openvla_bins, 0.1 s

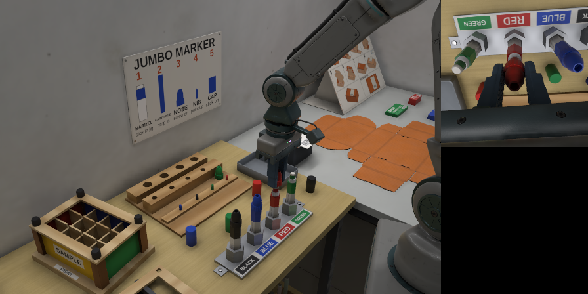R 128 73 922, 0 87 50, -65 38 -66, 23. Camera 652, 0 -87 -49

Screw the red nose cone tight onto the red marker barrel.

128 132 130 127 129 128 1
